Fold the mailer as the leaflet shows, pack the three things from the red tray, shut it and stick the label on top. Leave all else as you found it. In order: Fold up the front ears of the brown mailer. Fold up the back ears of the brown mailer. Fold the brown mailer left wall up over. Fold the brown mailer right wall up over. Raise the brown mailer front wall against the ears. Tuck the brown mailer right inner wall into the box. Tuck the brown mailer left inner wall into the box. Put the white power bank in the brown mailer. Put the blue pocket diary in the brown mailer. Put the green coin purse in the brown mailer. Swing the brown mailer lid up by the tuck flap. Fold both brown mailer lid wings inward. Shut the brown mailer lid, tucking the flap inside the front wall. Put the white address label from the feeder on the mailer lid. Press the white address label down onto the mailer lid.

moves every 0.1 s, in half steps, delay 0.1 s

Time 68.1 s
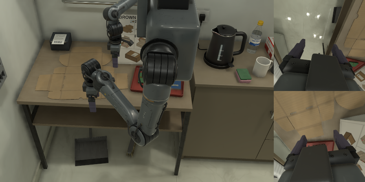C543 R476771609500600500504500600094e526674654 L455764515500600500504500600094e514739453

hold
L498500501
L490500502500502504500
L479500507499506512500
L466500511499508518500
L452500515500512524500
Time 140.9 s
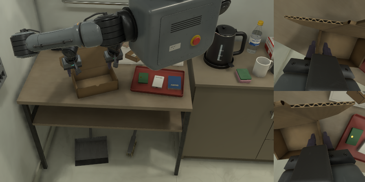C543 R471772598489595529593500536028e554720583 L418771579490596527594500535028e397669500

R500478500e504480498 L500478500e500478500
R500464500e502466499 L500466500e500466500
R498454501e499462494 L500456500e500458500
R499448498e498462486 L500448500e499454498
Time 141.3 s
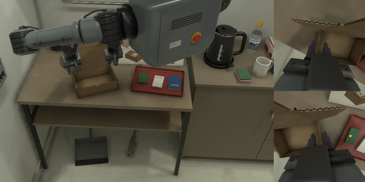C543 R471768598489595529593500536028e555716582 L418766579490596527594500535028e397664500

R499452498e497462488 L500452500e499456498
R500462500e499460503 L499462498e500460500
R502464504500500500500e501460506 L500466500e500462500
R503462501e501460502 L501462502e500462500
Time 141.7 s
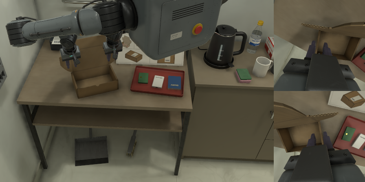C543 R470757598489595529593500536028e554708580 L418756579490596527594500535028e397654500

R499460498e499460498 L500460500e500460500
R499462498e500460500 L499462498e500460500
R500462500e501460502 L500462500e500462500
R501462502e501460502 L500462500e500462500
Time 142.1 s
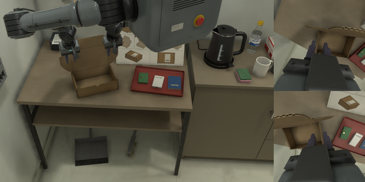C543 R470748598489595529593500536028e554699581 L418747579490596527594500535028e397645500

R500462500e500460500 L500462500e500462500
R500466500e503460507 L500466500e501464502
R500478500e504460518 L500478500e502470504
Re502478514
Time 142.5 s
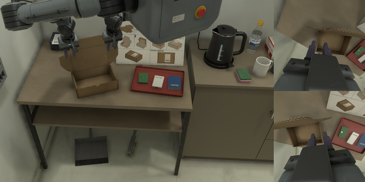C543 R470740598489595529593500536028e555690581 L418739579490596527594500535028e397637500

hold
hold
R499498498
hold
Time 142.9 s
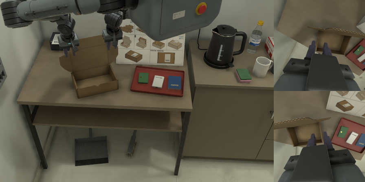C543 R471739598489595529593500536028e555687583 L418738579490596527594500535028e397635500

B500500501
B499501507
B498503519
B496505531
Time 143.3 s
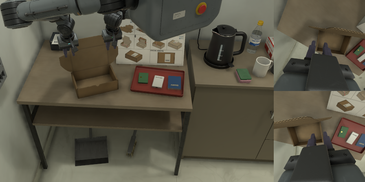C543 R469739597489595529593500537028e554687583 L417738577490596527593500536028e397635499

B494507543
B493508553
B492509561
B492509567
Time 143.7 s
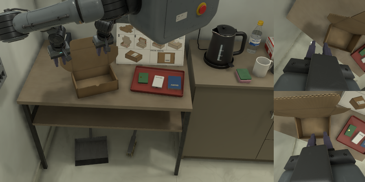C543 R457739582485595527587500550028e544687581 L408738555486596525587500549028e399635478

B491510571
B490510573
B490511574
B490511572
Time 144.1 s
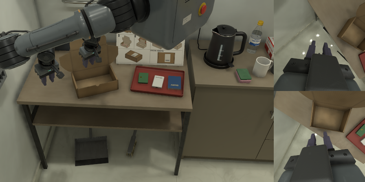C543 R442739557479595523573500568028e528687575 L400738519481596521574500567028e409635443

B491510568
B492508561
B493507554
L501500502 B495506544
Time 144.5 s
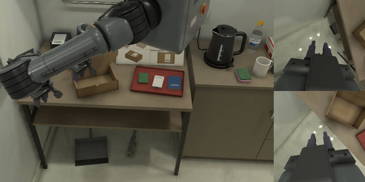C543 R434739531475595518558500581028e514687566 L401738486477596517559500581028e426635412

B496505533
B498504521
hold
hold
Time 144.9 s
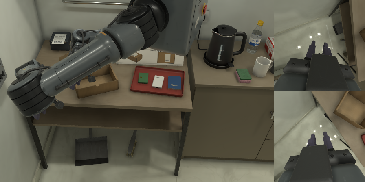C543 R433739519473595516550500586028e508687560 L404738471476596515551500586028e437635397

hold
hold
hold
hold
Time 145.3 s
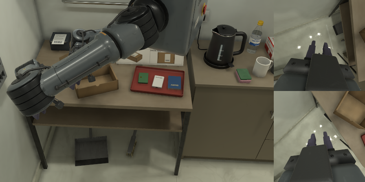C543 R432739520473595516551500586028e508687561 L403738472476596515552500586028e436635397

hold
hold
R503502497497502499500
R507504492492504497500
R515506489488506497500
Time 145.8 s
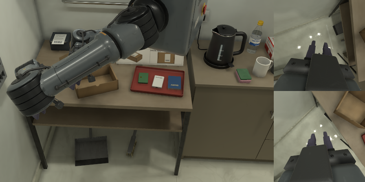C543 R433739519474596514552501586028e508687560 L403738472476596515552500586028e436635397

R521510484484508494500e531516490
R526514484479512492500e542520485
R529516482474516492500e549522482
R534518487472518493500e557522480
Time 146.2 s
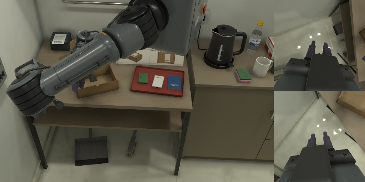C543 R438742516479598502558510581028e514690558 L403738472476596515551500586028e436635397

R536520492470522492500e564522477
R540522501469526490500e573522471
R545526512470528492500e581518469
R552534527472532491500e588514471
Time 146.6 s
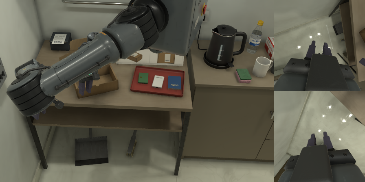C543 R446746515485597483573523565028e529695552 L403738472476596515552500586028e436635397

R559540543476536491500e592508471
R570544556481538491500e596502469
R582548568484540490500e599494467
R594550580491542489500e599486467
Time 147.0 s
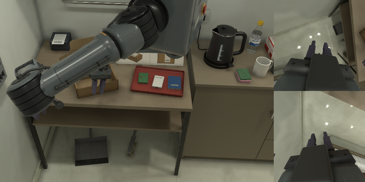C543 R460756526485594470589526537028e549697545 L403738472476596515552500586028e436635397

R608552591498540490500e600480469
R624550597501538488500e597474471
R636542600508536488500e592468471
R641534600511532486500e588464475
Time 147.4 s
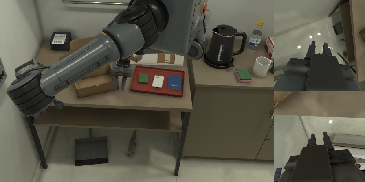C543 R486767546484595472598519507028e570693537 L403738472476596515552500586028e436635397

R646524596514528487500e579460477
R644514592516524486500e574458479
R640504583517520485500e564458481
R627496574517516485500e557460485
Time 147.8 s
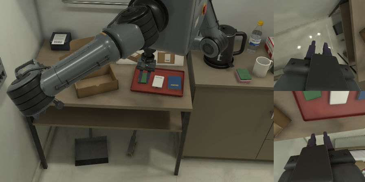C543 R519771567490598486599509488028e588684531 L403738472476596515552500586028e436635397

R610490562516514486500e548464489
R590488551513510490500e538468491
R569488539511506491500e528474494
R547490525508504494500
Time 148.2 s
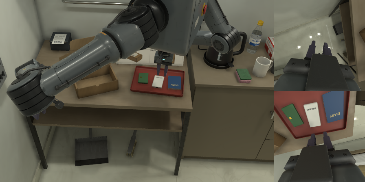C543 R542769580498600497598502480028e598676527 L403738472476596515551500586028e436635397

R524496513
R509498505
hold
hold
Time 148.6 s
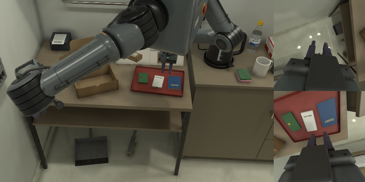C543 R547768583499600500598501478028e600674526 L403738472476596515552500586028e436635397

hold
R465508514501500497540
R433520527501500497540
R437542531500500500540
R466562527500500500540
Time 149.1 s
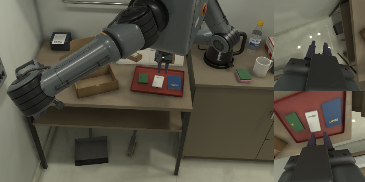C543 R539770586501600500598499478028e597678531 L403738472476596515552500586028e436635397

R492570521500500500537
R500562515e497514546
R502536508
hold
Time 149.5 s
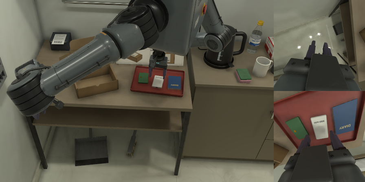C543 R535784590501600500598499478068e594684542 L403738472476596515552500586028e436635397

hold
hold
R500500500
hold
hold
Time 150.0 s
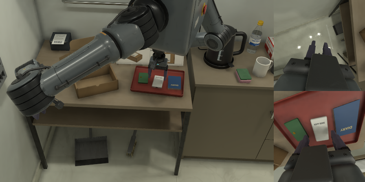C543 R535786591500600500598500478078e594684543 L403738472476596515552500586028e436635397

R507520501
R514540502500498500500
R512544501
R504536500
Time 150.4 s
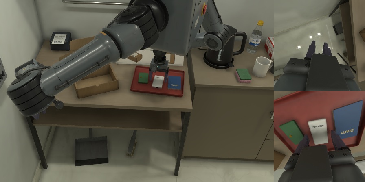C543 R537791591500600500598500479078e594685545 L403738472476596515552500586028e436635397

R500522500
R500506500
hold
R502500499500500500493
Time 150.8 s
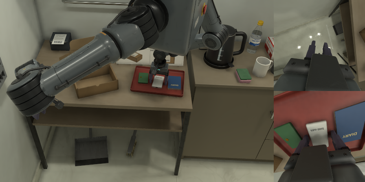C543 R537795591500600500598500479078e593686547 L403738472476596515552500586028e436635397

R500500500
hold
hold
hold
R500500500500500500493
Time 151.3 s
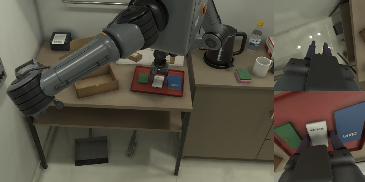C543 R538795591500600500598500479071e593686547 L403738472476596515552500586028e436635397

hold
R500500500500500500493
hold
R500500500500500500493
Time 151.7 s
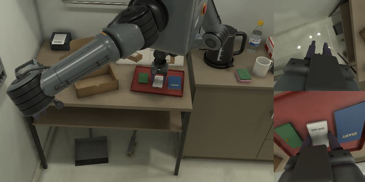C543 R538795591500600500598500479058e593686547 L403738472476596515552500586028e436635397

hold
hold
R500500500500500500504
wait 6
R499464498
R497426499
R494414501
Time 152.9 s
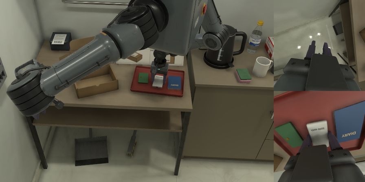C543 R537792591500600500598500479057e594685545 L403738472476596515552500586028e436635397

R483420501500496500500
R457436502499486498500
R431454503499478498500
R410474506500474500500e460532538
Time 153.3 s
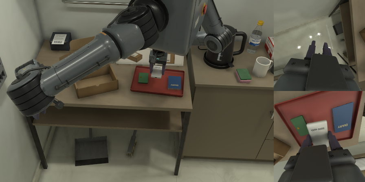C543 R533775591501600500599499484057e592684538 L403738472476596515552500586028e436635397

R401492504500472500500e455534556
R400500507500470500500
R396500504500470500500
R398500503500472500500
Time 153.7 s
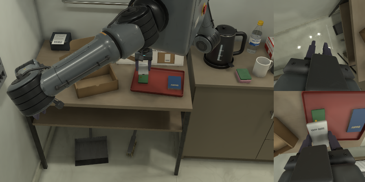C543 R512772592501600500600499506057e582691548 L403738472476596515552500586028e436635397

R399498505498472501500
R399498500498474501500
R399500496501478502500
R400500489501484502500
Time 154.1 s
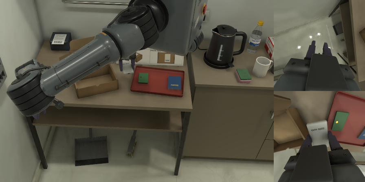C543 R489772593501600500596499527057e565697558 L403738472476596515551500586028e436635397

R401500482500488500500
R402498475
R405498471
R404500469
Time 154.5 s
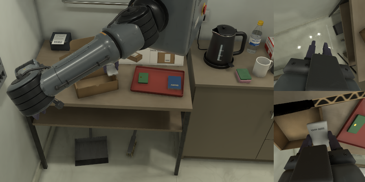C543 R467772589501600501593499536057e549698566 L403738472475596515551500586028e436635397

R404500469
R404504469
R411514470
R442540480e430476519
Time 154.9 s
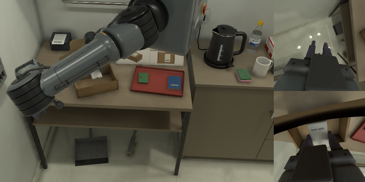C543 R445773582501600500593499536057e530695569 L403738472476596515551500586028e436635397

R476568491
R498582501
R502580499
R500562500
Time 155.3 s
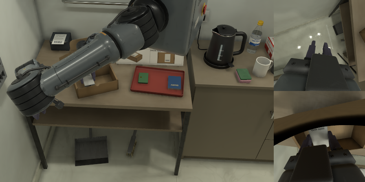C543 R437786580501600500593499536057e516690573 L403738472476596515552500586028e436635397

R500540500
R503518501
hold
hold
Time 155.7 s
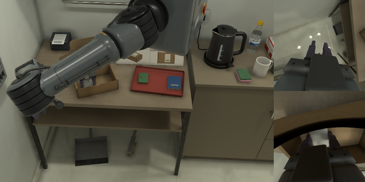C543 R437796580501600500593499536058e508686572 L403738472476596515552500586028e436635397

hold
R502502499500500500510
R502502499500500500508
hold
hold
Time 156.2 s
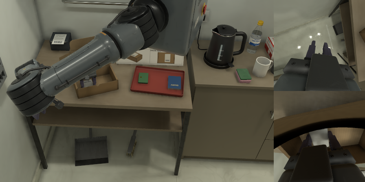C543 R437796580501600500593499536065e508686572 L403738472476596515552500586028e436635397

hold
hold
R500482500
R500448500
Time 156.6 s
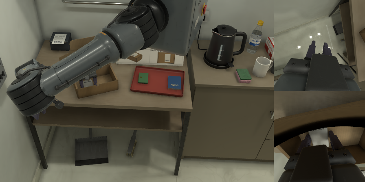C543 R437795579501600500593499536065e508686572 L403738472476596515552500586028e436635397

R503424501
R506414499
R524424500500502500528
R559448504500506500500
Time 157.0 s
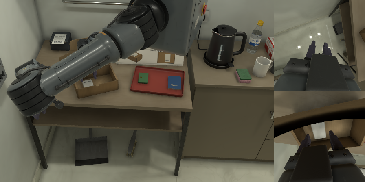C543 R438778579500600500593500535065e520692572 L403738472476596515552500586028e436635397

R591472506499510498500
R606488506499512498500
R606496506500512500500
R605500504500512500500
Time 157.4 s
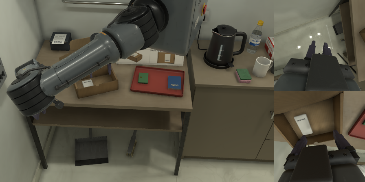C543 R458773581500600500596500528093e540697566 L403738472476596515552500586028e436635397

R608500505500512500500e596498478
R606500506500510500500
R604498507500510500500
R605498504499512498500
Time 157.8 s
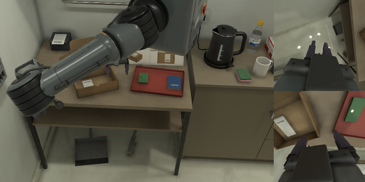C543 R482772582500600500598500520093e562697561 L403738472476596515552500586028e436635397

R605498504499512498500
R604498505500512500500
R606498506502512499500
R605500504502510499500e576462474
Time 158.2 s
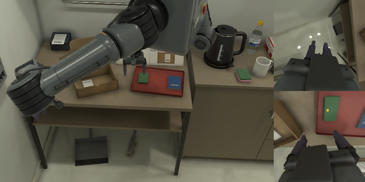C543 R505772583500600500599500511093e581692552 L403738472476596515552500586028e436635397

R605498504500510500500e569460473
R605498504500512500500
R604498505500512500500
R604498507500512500500
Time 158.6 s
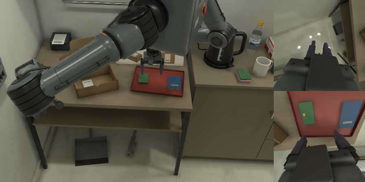C543 R529771584500600500600500502093e598683546 L403738472476596515552500586028e436635397

R606498506499510498500
R605498504499510498500e546450475
R594510507500510500500
R575536514500508500500
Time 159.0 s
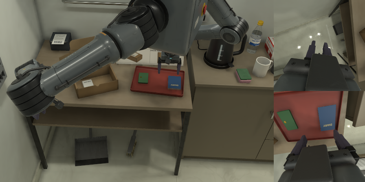C543 R552771585501600500600499494093e608672539 L403738472476596515551500586028e436635397

R548560518500506500500
R522572519
R505560515
R499530507
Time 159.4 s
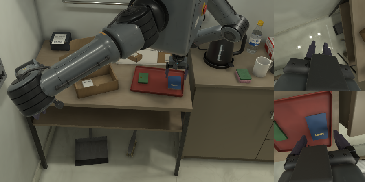C543 R562784589500600500600500490093e610671541 L403738472476596515552500586028e436635397

hold
hold
hold
hold
R480516505
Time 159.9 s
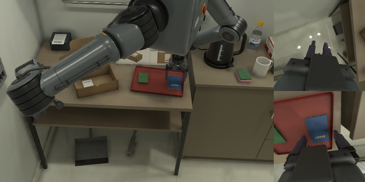C543 R561786590501600500600499490093e608673543 L403738472476596515552500586028e436635397

R461532511
R466532511
R486526504
R494514501
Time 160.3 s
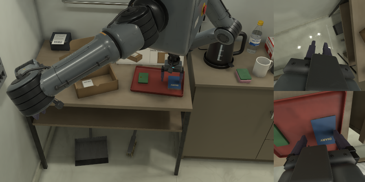C543 R556792591500600500600500490093e604678546 L403738472475596515551500586028e436635397

R487504501
R481504502
R482502499
R488496499
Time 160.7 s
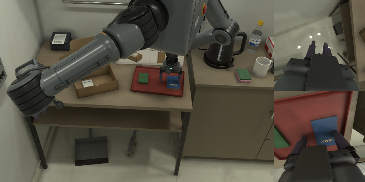C543 R553793592501600500600498490094e602679547 L403738472476596515551500586028e436635397

R500486500
R523474498
R542468496e532470488
R533480496
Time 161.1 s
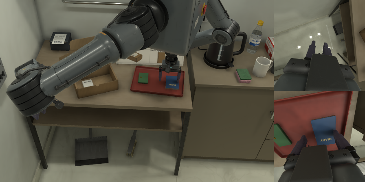C543 R554790591501600500600499491093e604678546 L403738472476596515552500586028e436635397

hold
hold
hold
R497516499
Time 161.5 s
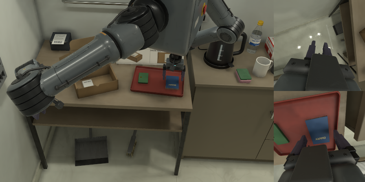C543 R558787591500600500600500490093e607675545 L403738472476596515551500586028e436635397

R494532501500498500500
R494536501
R498530501
R500518500
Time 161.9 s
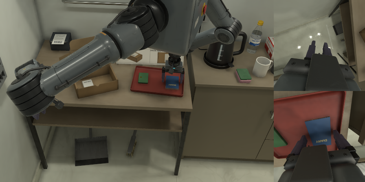C543 R557793591500600500600500491093e604677547 L403738472476596515551500586028e436635397

hold
hold
R500498500500500500493
hold
hold
